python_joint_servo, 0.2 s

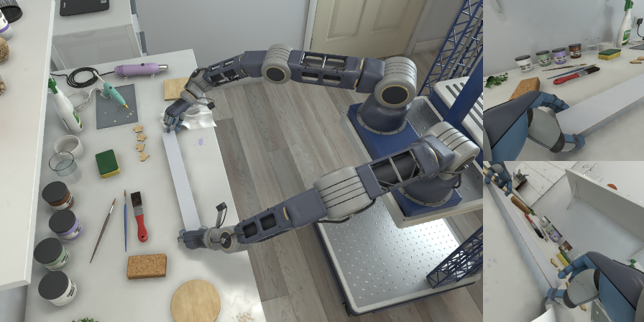R joints 31 86 -6 38 -92 -60 66, 894 -367 34, 39 31 -87, 75 44 50, 12, tips 12 22 105, 13 56 105, 5 37 62, -8 34 55. L joints 17 73 23 72 -99 -16 104, 889 54 18, 3 -62 -79, -100 -5 0, 44, tips 13 -9 105, 20 -66 105, 6 -66 105, -8 -34 50. Torso joints 525. Camera 852 591 1083, -13 -58 -81, -97 24 -1
right.servo_j([0.532, 1.500, -0.105, 0.670, -1.604, -1.053, 1.156])
right.gripper.move(0.012)
right.move_thumb(0.012, 0.022, 0.105)
right.move_index(0.013, 0.056, 0.105)
right.move_middle(0.005, 0.037, 0.062)
right.move_ring(-0.008, 0.034, 0.055)
left.servo_j([0.296, 1.277, 0.408, 1.252, -1.727, -0.288, 1.807])
left.gripper.move(0.044)
left.move_thumb(0.013, -0.009, 0.105)
left.move_index(0.020, -0.066, 0.105)
left.move_middle(0.006, -0.066, 0.105)
left.move_ring(-0.008, -0.034, 0.050)
torso.move(0.525)

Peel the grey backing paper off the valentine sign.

right.servo_j([0.530, 1.492, -0.106, 0.676, -1.604, -1.053, 1.160])
right.gripper.move(0.011)
right.move_index(0.012, 0.057, 0.106)
left.servo_j([0.295, 1.276, 0.406, 1.252, -1.729, -0.289, 1.810])
left.gripper.move(0.029)
left.move_thumb(0.015, -0.037, 0.099)
left.move_index(0.019, -0.051, 0.103)
left.move_middle(0.005, -0.051, 0.101)
left.move_ring(-0.008, -0.035, 0.049)
